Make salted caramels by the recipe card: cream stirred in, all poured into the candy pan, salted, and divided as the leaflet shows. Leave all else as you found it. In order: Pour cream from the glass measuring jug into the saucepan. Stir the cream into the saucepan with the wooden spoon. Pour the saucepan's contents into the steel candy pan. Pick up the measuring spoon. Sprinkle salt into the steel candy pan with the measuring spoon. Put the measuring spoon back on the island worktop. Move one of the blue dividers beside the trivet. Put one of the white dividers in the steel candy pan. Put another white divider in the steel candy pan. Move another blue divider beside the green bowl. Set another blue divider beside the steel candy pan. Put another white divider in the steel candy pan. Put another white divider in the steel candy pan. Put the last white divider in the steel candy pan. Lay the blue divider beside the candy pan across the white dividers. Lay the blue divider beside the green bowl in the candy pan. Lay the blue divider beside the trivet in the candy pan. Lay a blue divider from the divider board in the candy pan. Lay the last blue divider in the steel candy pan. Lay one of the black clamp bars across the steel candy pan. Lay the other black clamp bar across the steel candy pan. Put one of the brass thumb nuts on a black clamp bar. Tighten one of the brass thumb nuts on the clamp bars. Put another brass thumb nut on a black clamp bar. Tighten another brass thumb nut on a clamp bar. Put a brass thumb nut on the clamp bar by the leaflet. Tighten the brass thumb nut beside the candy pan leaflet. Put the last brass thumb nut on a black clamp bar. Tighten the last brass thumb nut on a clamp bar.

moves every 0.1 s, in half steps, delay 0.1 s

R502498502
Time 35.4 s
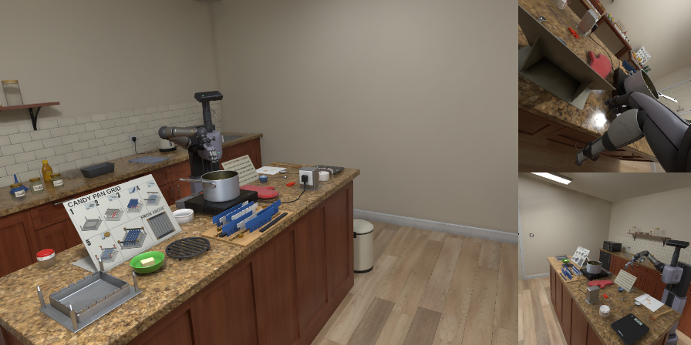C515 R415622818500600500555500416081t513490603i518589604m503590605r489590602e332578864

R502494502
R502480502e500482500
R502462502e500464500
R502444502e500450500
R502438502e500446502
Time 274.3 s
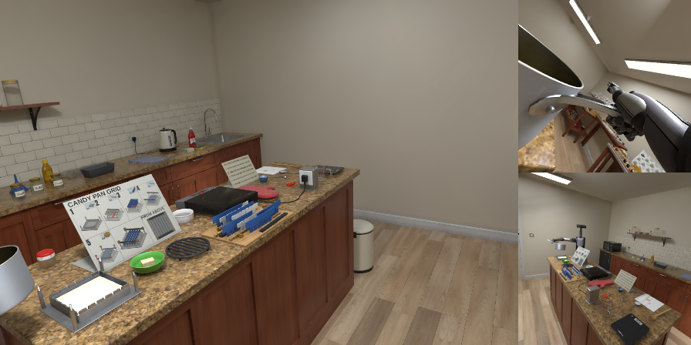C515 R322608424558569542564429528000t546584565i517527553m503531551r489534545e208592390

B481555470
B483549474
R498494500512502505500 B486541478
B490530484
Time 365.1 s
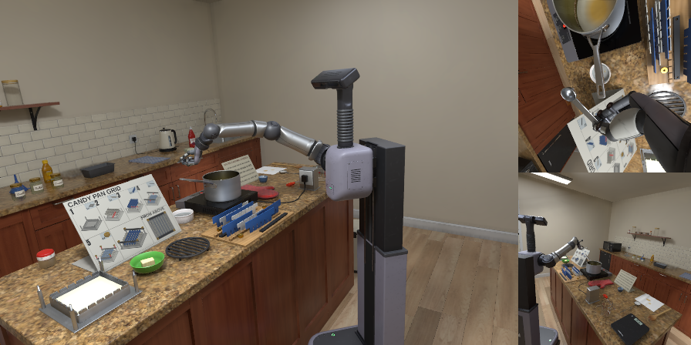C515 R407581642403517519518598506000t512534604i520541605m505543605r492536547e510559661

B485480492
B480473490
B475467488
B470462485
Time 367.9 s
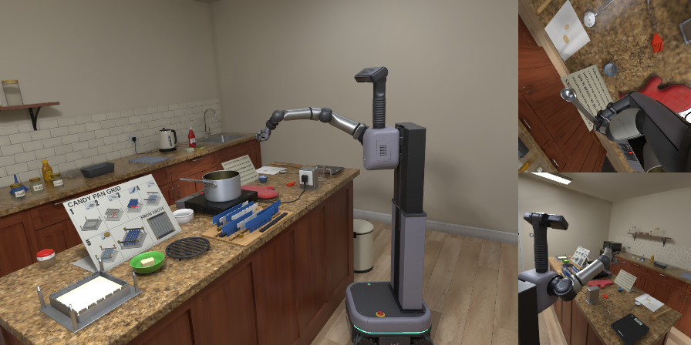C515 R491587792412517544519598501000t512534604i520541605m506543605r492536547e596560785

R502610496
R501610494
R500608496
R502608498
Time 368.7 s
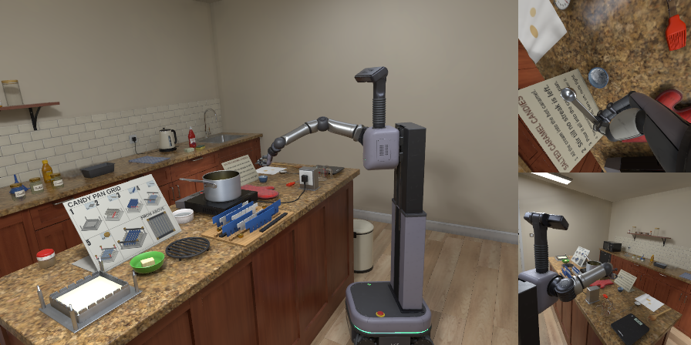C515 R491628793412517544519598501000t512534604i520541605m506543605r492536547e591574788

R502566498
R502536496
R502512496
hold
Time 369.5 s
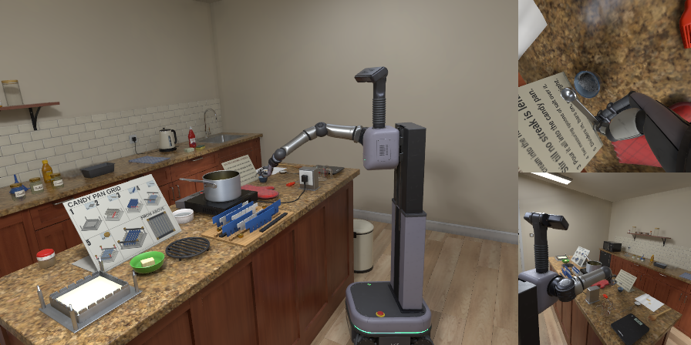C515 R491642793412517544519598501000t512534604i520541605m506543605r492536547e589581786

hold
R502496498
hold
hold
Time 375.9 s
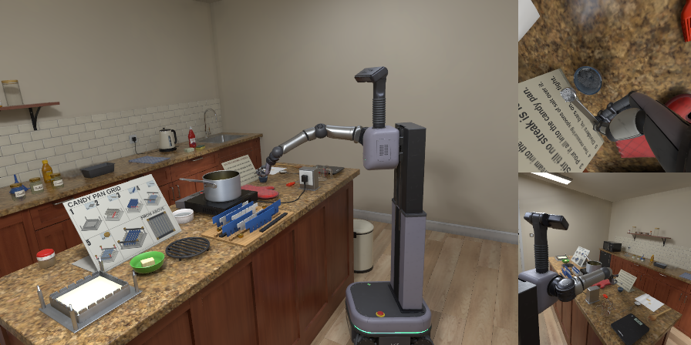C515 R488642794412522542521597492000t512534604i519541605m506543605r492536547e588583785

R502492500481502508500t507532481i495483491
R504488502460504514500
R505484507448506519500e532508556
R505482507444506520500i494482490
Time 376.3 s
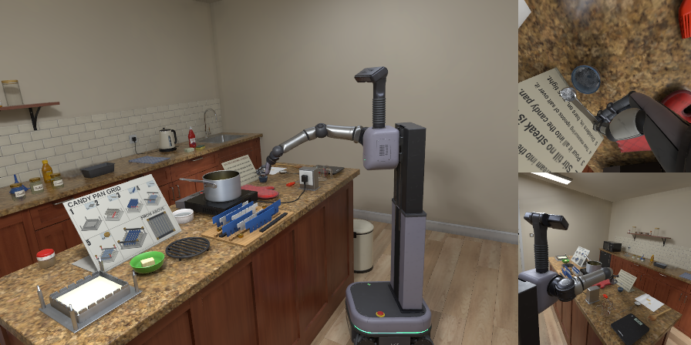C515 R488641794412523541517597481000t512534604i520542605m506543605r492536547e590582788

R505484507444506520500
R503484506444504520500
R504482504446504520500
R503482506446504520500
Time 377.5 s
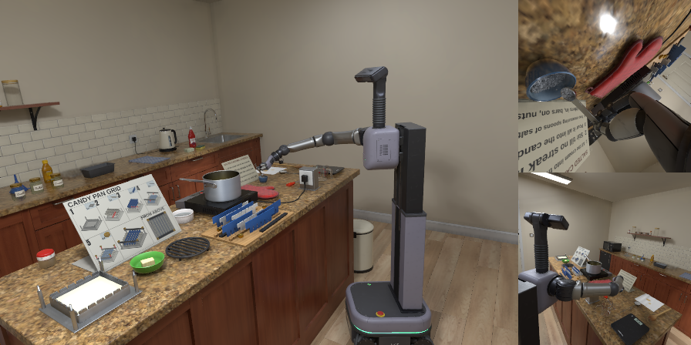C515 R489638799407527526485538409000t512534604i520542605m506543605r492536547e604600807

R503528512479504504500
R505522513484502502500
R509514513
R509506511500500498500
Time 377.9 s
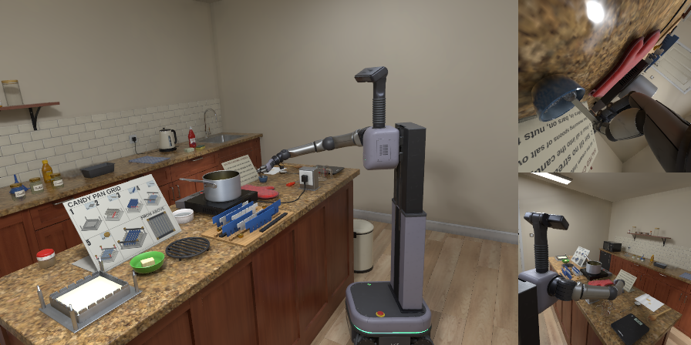C515 R489643801407528525482524405000t512534604i520542605m506543605r492536547e605607805

R507504507513496493500
R506504503521494490500
R504506498525494489500
R503506492525494489500
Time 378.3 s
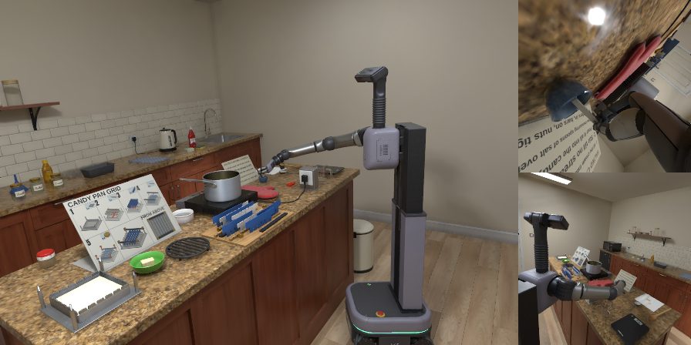C515 R490645803408530524484529406000t512534604i520541605m506543605r492536547e605607805

R503508490525494491500
R501508488525494493500
R501506488525494495500
R501506486525494495500
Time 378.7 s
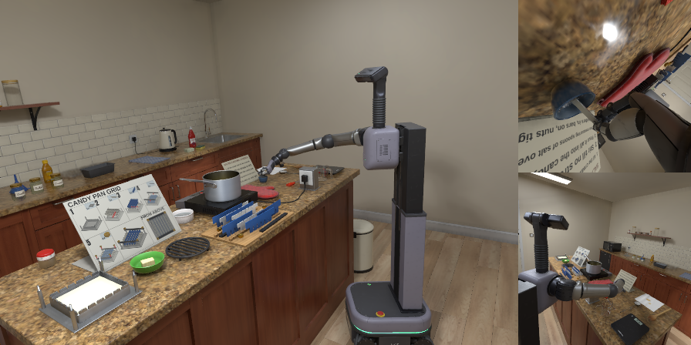C515 R490647802409531526490544411000t512534604i520541605m506543605r492536547e603603805

R501506486525494495500
R501506486525494493500
R501506488527494493500
R503506488529494493500e491484493
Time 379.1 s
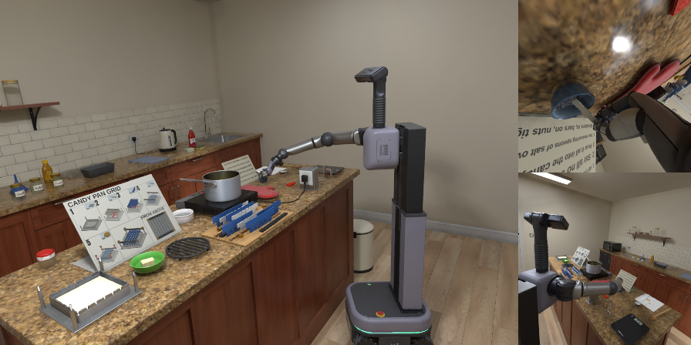C515 R490648800409531527495558419000t512534604i520541605m506543605r492536547e601599804

R504506484533494493500
R504506484535494494500
R502504484537496494500
R502502484539496494500
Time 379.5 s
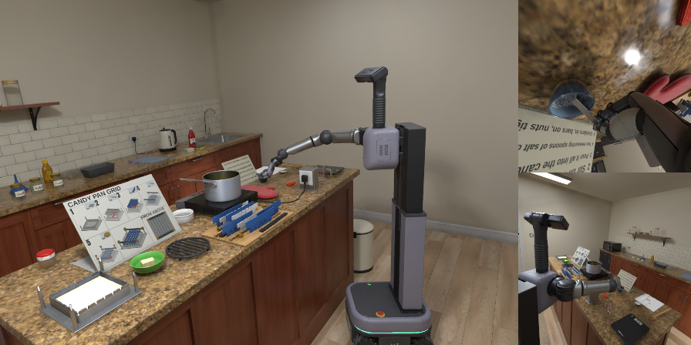C515 R490650798409529529501573431000t512534604i520542605m506543605r492536547e599596802

R500500484541496492500
R499498486543496489500
R499498488544498487500
R499498488546498485500
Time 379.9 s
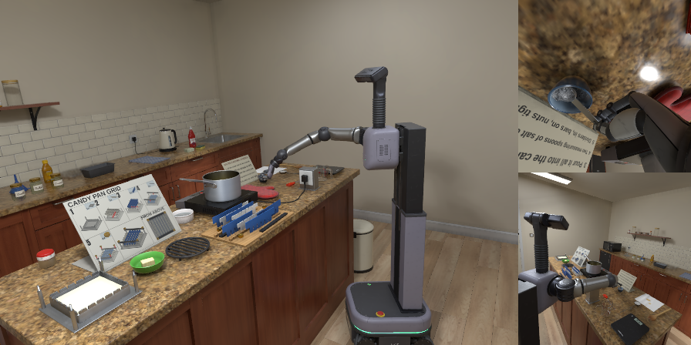C515 R490650796409525534507587452000t512534604i520542605m506543605r492536547e595589798

R499496488546498483500
R499496490546498481500e471496455
R499496492544500481500
R501498494544500481500
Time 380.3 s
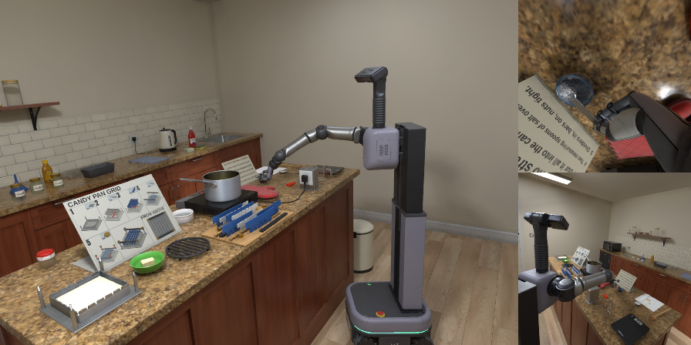C515 R490650794411524539517596479000t512534604i520541605m506543605r492536547e590586790

R501496494544500481500
R501492494540500482500
R501480494521500492500
R500468496498500504500
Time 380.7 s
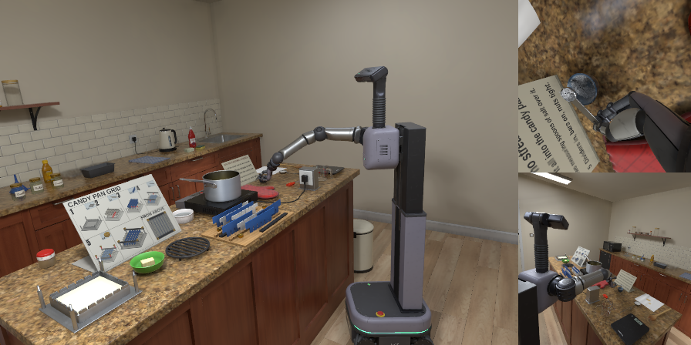C515 R490650794414523545528596505000t512534604i520541605m506543605r492536547e586587781

R502460498478502514500
R502462498472500517500
R500470496476500514500
R500480496485500508500
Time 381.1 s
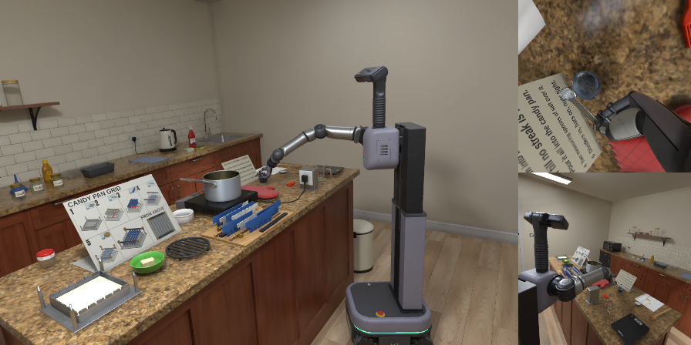C515 R489644793413522544523597498000t512534604i520541605m506543605r492536547e587582784

R500488496492500503500
hold
hold
hold
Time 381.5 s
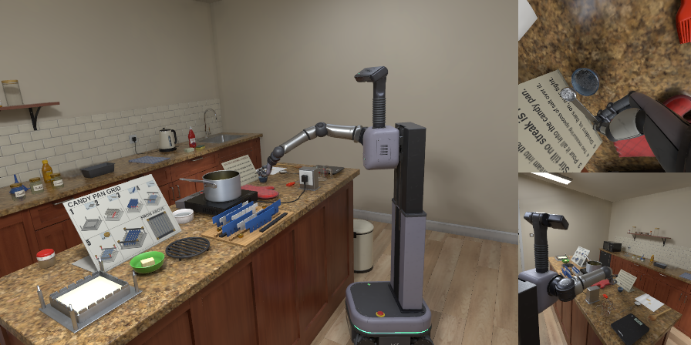C515 R489642793412522542520598491000t512534604i520541605m506543605r492536547e589581787

hold
hold
R502498498498500502500
R500494502481502508500e510508521
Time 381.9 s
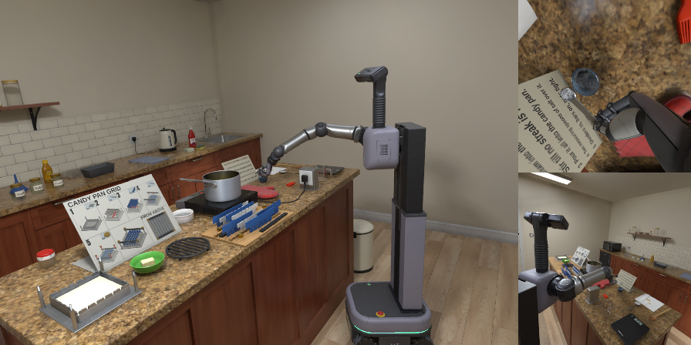C515 R489642793412522542520598491000t512534604i520541605m506543605r492536547e589581787

R497488506462504514500
R497484510448506519500
R497482512444508520500
R497482512443508522500
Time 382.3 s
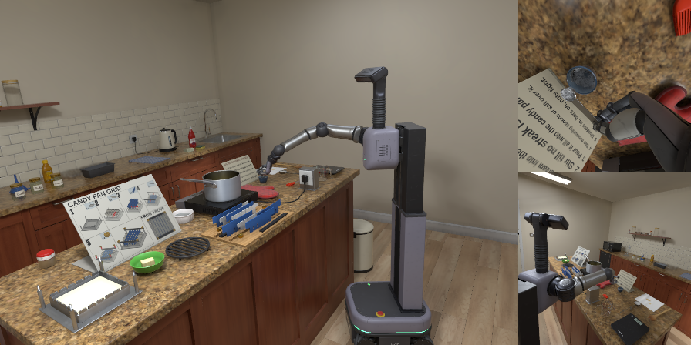C515 R489641794412524540513595472000t512534604i520541605m506543605r492536547e592582792

R497482512443508522500
R497484512443506522500
R497482512443506522500
R497484512443506522500
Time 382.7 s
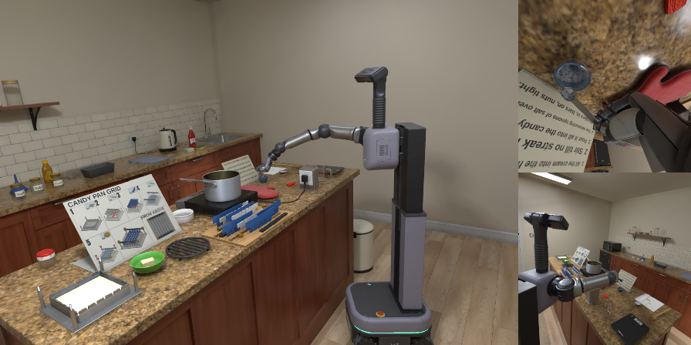C515 R488638796410526535499580440000t512534604i520541605m506543605r492536547e597586799

R497484512446508520500
R497492514448508519500
R499502514452508517500
R501516514460506514500
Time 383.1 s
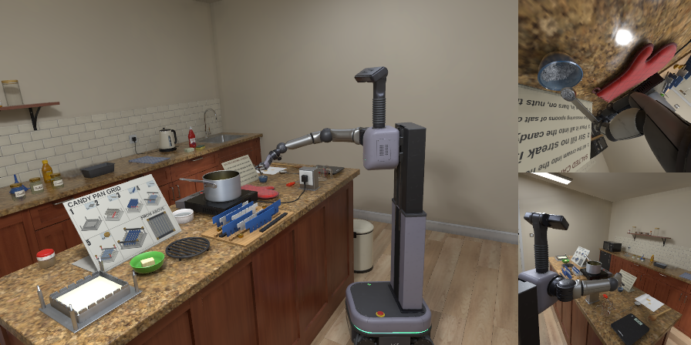C515 R486636799409526531487554416000t512534604i520541605m506543605r492536547e601594804

R501524514469506509500
R501530512471506507500
R501532512473506505500
R502526514481504504500
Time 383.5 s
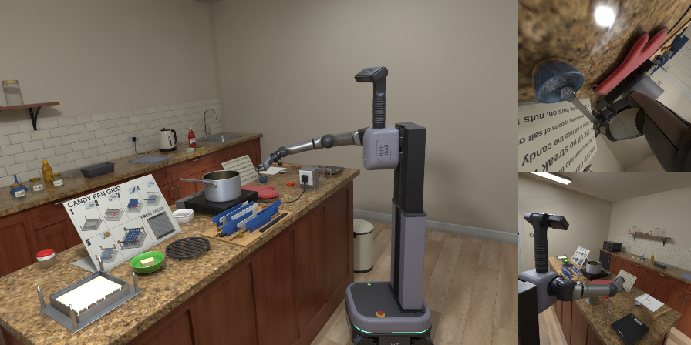C515 R486640801408527528481532407000t512534604i520541605m506543605r492536547e602604804

R504518515490502501500i494481489
R505512511502498496500
R508508505513496491500
R506506499523494488500
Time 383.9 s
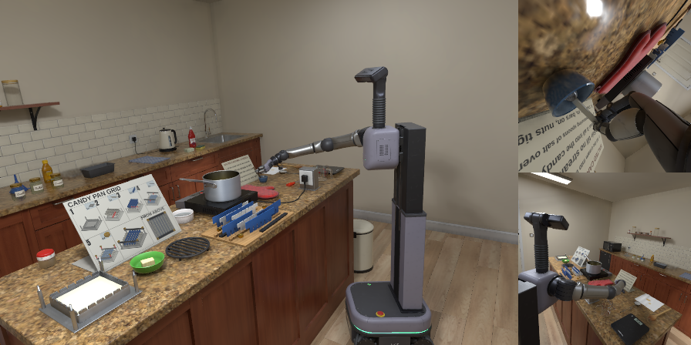C515 R486644804408529527479524405000t512534604i520541605m506543605r492536547e602608802

R507506495525492489500
R505508490525494489500
R505508488525494491500
R503506486525494493500i495482490
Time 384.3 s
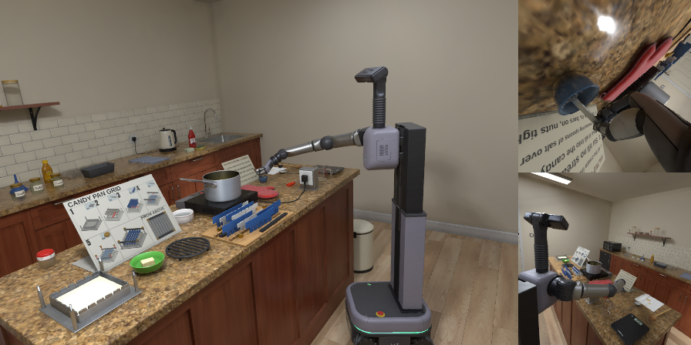C515 R487646804409531528485539409000t512534604i520541605m506543605r492536547e601605802

R503506488525494493500
R503506488525494493500
R503506486525494493500
R503506486525494495500e496490498
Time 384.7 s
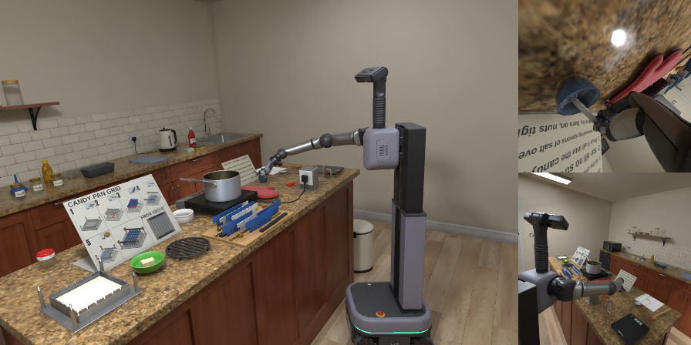C515 R488648802410531530491553416000t512534604i519541605m506543605r492536547e600601802

R505508487527494493500
R505508487531494493500
R506506485535494494500
R504504484537496492500
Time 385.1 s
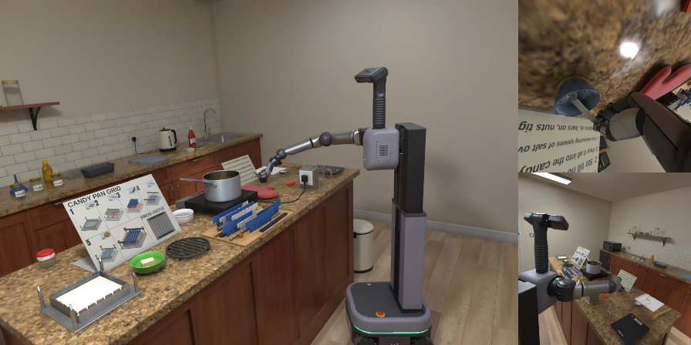C515 R488649800410530531496567426000t512534604i519541605m506543605r492536547e598598801

R504502484539496492500
R502500484541496490500
R504500484543496489500
R501498486546496485500
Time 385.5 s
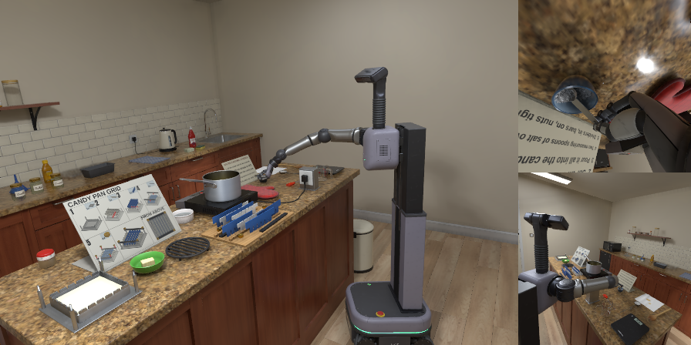C515 R489650798410526535502583444000t512534604i519542605m506543605r492536547e595592798

R500498484546498483500
R498498484546498481500e473490453
R498498484546500481500
R499496488545500479500
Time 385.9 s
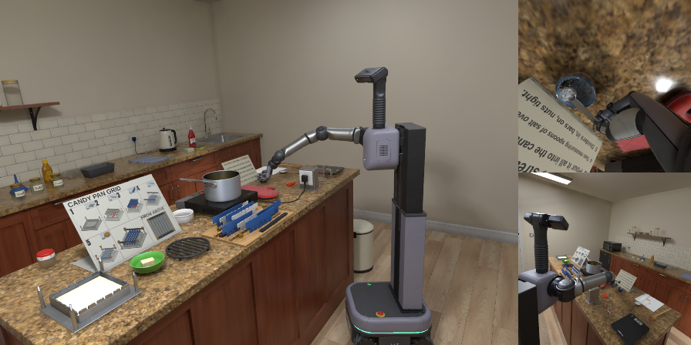C515 R488651796412524540512595470000t512534604i519542605m506543605r492536547e590587790

R501496492545500479500
R503494494545500479500
R502492496542500480500
R503482494523500490500
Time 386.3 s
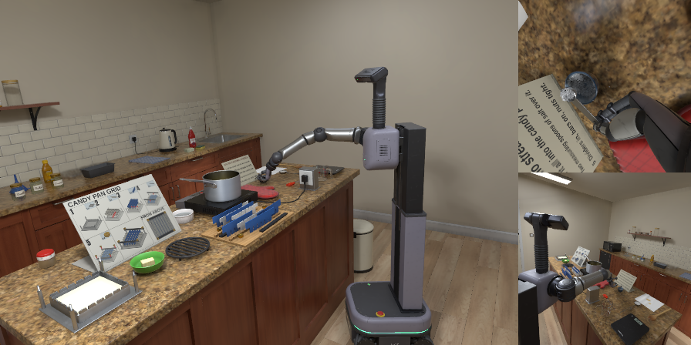C515 R488650795415523547525597497000t512534604i519542605m506543605r492536547e585588781

R501470494500500502500
R500460496481500512500
R502460498472500517500
R502470496476500516500
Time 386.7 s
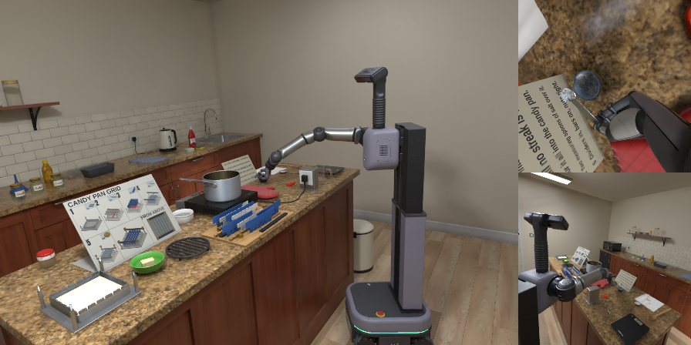C515 R488646794415522548527596503000t512534604i519542605m506543605r492536547e585585779

R500480496485500510500
R500488496
R500494496496500502500
Re503504506
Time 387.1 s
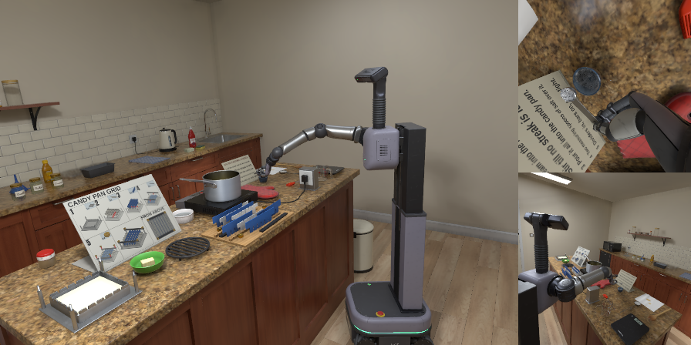C515 R488642794413521545519598492000t512534604i519542605m506543605r492536547e587582784

hold
hold
R502496498
hold
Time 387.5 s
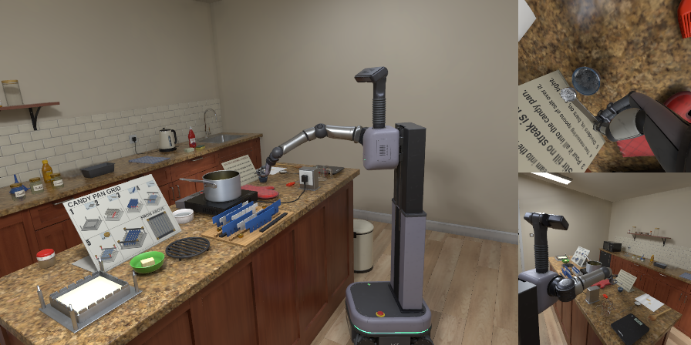C515 R488642794413522545520598490000t512534604i519542605m506543605r492536547e588583785

hold
hold
R516460480
R532422463
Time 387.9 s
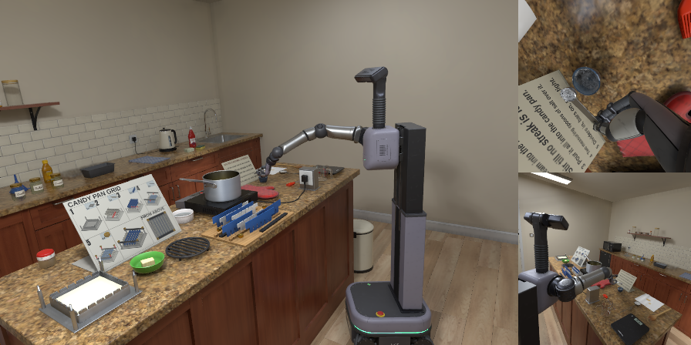C515 R488642794413522545520598490000t512534604i519542605m506543605r492536547e588582785

R543394450e532422523
R546392449e532428518
R544392448e533434512
R544392448e532436505
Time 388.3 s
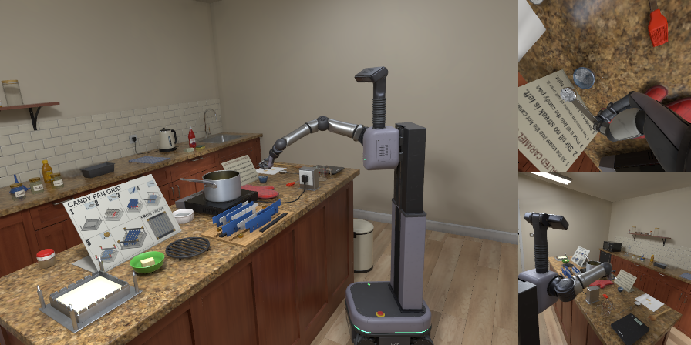C515 R494627787413521545519598491000t512534604i519542605m506543605r492536547e592570788

R544392446t506532481i496483491e532438501
R546390447e532442499
R546390449e531446495
R544392448e529450491
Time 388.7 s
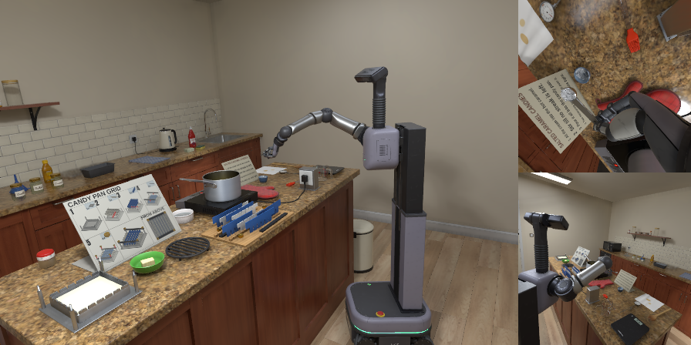C515 R502608778413521545519598491000t512534604i519542605m506543605r492536547e598559789

R544392448e528452487
R542398450
R530428465
R514464481
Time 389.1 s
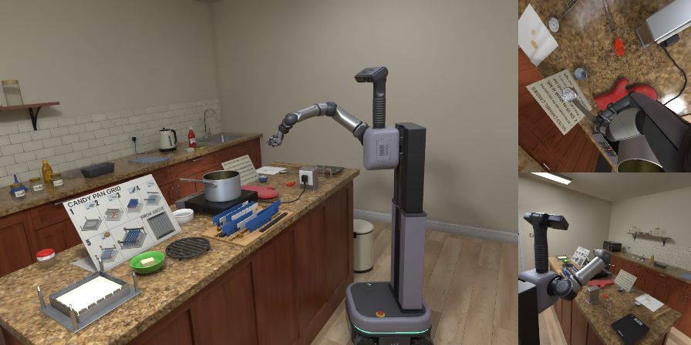C515 R509589769413522545519598490000t512534604i519542605m506543605r492536547e604550787

hold
hold
hold
hold
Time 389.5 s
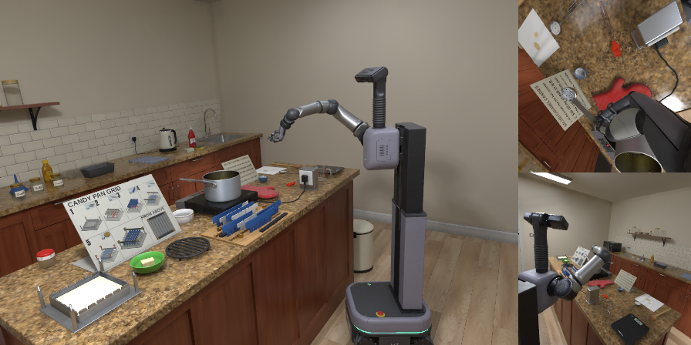C515 R511584767413522545519598491000t512534604i519542605m506543605r492536547e605548786

hold
R502500496
hold
hold
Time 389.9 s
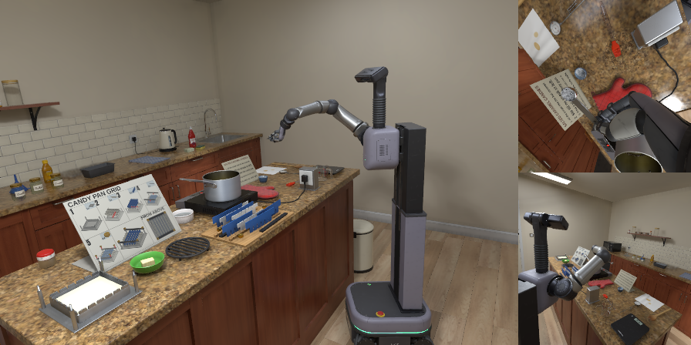C515 R511584767413522545519598491000t512534604i519542605m506543605r492536547e605548786

hold
hold
B501502500
B503505501
